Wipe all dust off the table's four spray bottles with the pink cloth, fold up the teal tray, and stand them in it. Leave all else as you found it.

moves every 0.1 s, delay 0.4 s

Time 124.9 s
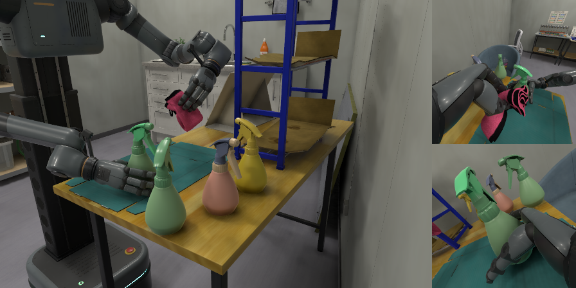C519 R448590446573534559563498422096t517474616i531620617m506614621r482612618e316540453 L473547480438577487481502598006t511473623i523453624m506450626r487451621e453516586

R478487482 L499500499501500500500
R479481483t500504502i500499500
R482478486t500512504i500493502m500496500 L500499500
R489485493t500502501i500501500m500500499
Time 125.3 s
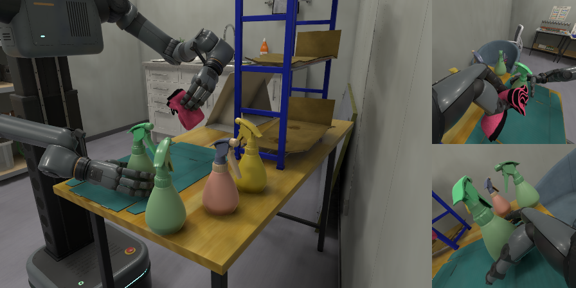C519 R442588442573535558563498422096t517476616i530611621m506612622r481612618e310536446 L473547480437577488482500598006t511473623i523453624m506450626r487451621e453516586

R497495498i500502499m500501500
R501499500t500496499
hold
hold
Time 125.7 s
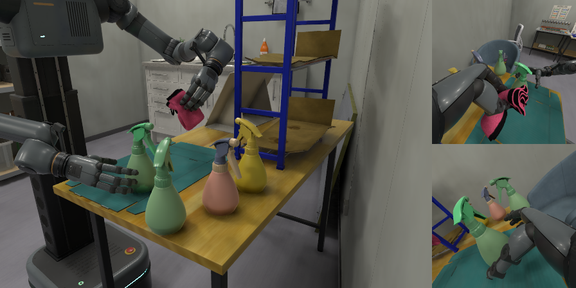C519 R434580434574535558563498422096t517485620i529608622m506610622r481612618e302531443 L473547480437577489482500598006t511473623i523453624m506450626r487451621e453515586

hold
R503505503 L496502496493501498500
R508511506 L493504491485501496500
R512514509 L488505486476502493500
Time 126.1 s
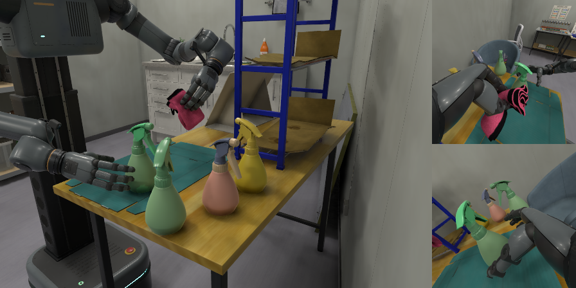C519 R434580435573534559563498422096t517482619i530611620m506613622r481612618e302530443 L473547480437577488482500598006t511473623i523453624m506450626r487451621e453515586

R514516511 L485506482468503490500
R516515513 L484508480466502490500
R517512514 L484509479465502490500
R517508514 L484510478465502489500
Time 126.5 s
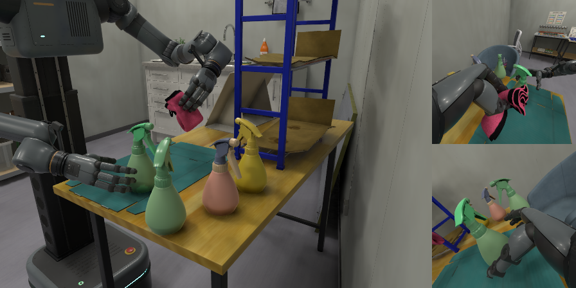C519 R436583436573534559563498422096t517482619i530611620m506613622r481612618e306532443 L471547477441577477483516597006t511473623i523453624m506450626r487451621e448521587

R516505513 L485510478466502489500
R513504511 L487508482472502491500
R509503507 L491506487480501494500
R505501504 L495503493489501497500
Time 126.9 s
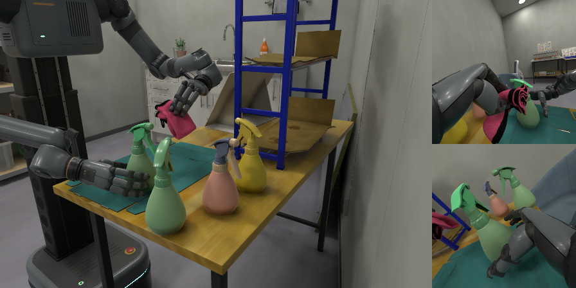C519 R443589442573534559563498422096t517482619i530611620m506613622r481612618e313537447 L465550467450565442493563577006t512473623i524452624m506449626r487451621e432534580

L498501497
hold
hold
hold
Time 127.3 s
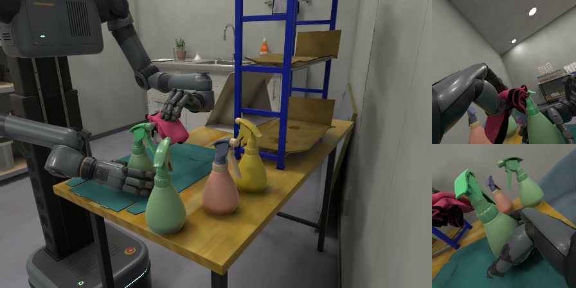C519 R448590446573534559563498422096t517482619i530611620m506613622r481612618e317540453 L460553459456545422503587549006t512473623i524452624m506449626r487451621e425540570

Rt500505503i500497502m500494503r501495503
Rt500510504i499492504m500489502r501489503
Rt500512504i499490504m500487502r501488502
Rt500511503i499489503m500490501r501489500
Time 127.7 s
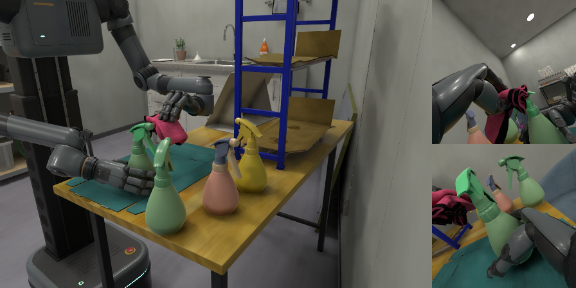C519 R448590446573534559563498422096t517482619i530611620m506613622r481612618e317540453 L460553459455544422503588548006t513473623i524452624m506449626r487451621e425540569

Rt500498499i499492501m500489500r501488500
Rt500492497i499490500m500488500r501488500
Rt500493498i500501500m500501500r500497500
Rt500510502i500496501m500501500r500501500
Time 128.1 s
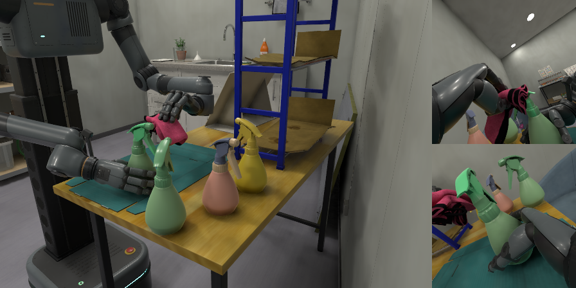C519 R448590446573534559563498422091t517493623i529601624m506599624r483599621e317540454 L460553459455544422503588548006t513473623i524452624m506449626r487451621e425540569

Rt500529505i499489502m500499500
Rt501538503i499480501m500490500
Ri499484501m500489500
Rt501534501i498478498m500481498r500493500
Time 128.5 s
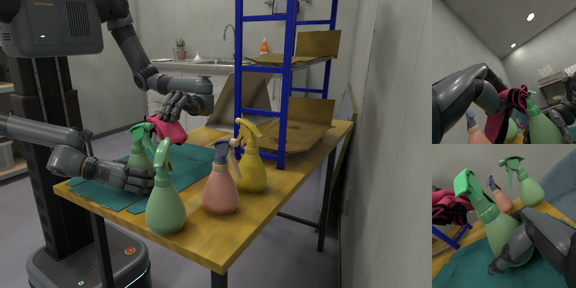C519 R448590446573534559563498422092t517486621i528596625m506594625r483591621e317540453 L460553459455544422503588548006t513473623i524452624m506449626r487451621e425540569

Ri499480498
Rr501492500
Rt501535501i499485499
hold
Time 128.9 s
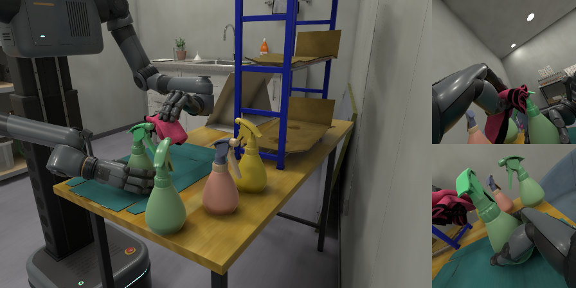C519 R448590446573534559563498422075t517500624i527588626m506594625r483592621e316540454 L460553459455544422503588548006t513473623i524452624m506449626r487451621e425540569

hold
R500502500 L493507488
L487513477
R500502499 L485514474
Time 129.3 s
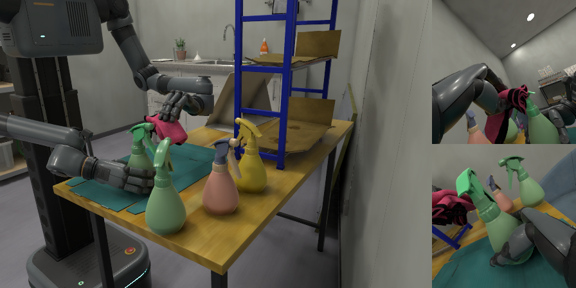C519 R448590446573534559563498422075t517498624i527586624m506594625r483591621e317540454 L460553459455544422503588548006t513473623i524452624m506449626r487451621e425540569

Rt500534501i499485500 L487513477
L490511482
L492509486
L496504492
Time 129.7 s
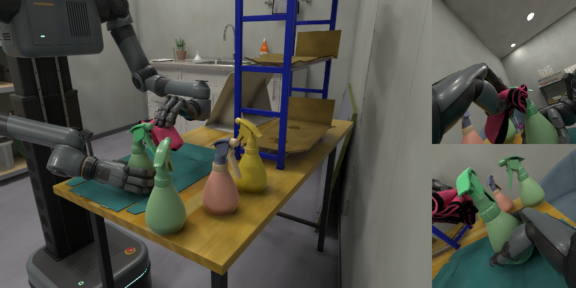C519 R448590446574534558563498422075t518498625i527586624m506594625r483591621e317540453 L456557452455544422503588548006t513473623i524452624m506449626r487451621e424540564

hold
R500503501t498534501i499484500 L499500499
hold
hold
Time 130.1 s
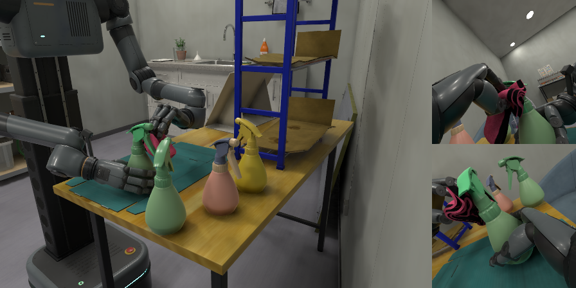C519 R448590446574534558563498422075t518498625i527586625m506594625r483591621e317540453 L453560446455544422503588548006t513473623i524452624m506449626r487451621e424541560

L505500495
L514500490
L520500487
Rt497534500i499484499 L522499486
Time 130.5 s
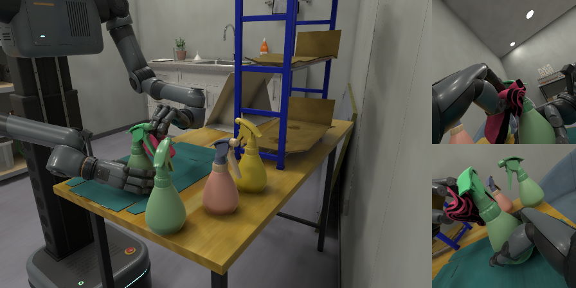C519 R448590446574534558562498422076t518498625i527587625m506594625r483591621e317540453 L453560446456544422503588548006t513473623i524452624m506449626r487451621e423541559

L511500492
L494500503
L481501511
Ri500485500 L477500512
